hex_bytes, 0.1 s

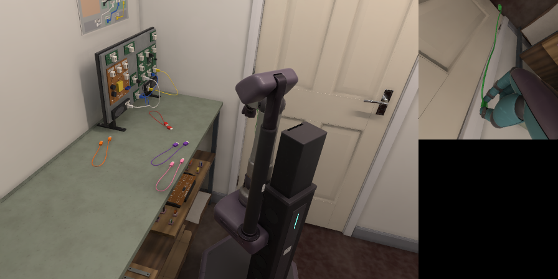R 297 753 1577, 16 4 99, -6 100 -3, 1, tips 13 36 124, 16 59 126, 7 45 62, -10 43 55, -22 42 51. Base. Camera 1667, 4 53 85, 100 -7 0

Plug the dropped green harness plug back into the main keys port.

8057F7804800800800FFF800800800800800800800800800800800800800800800800800800
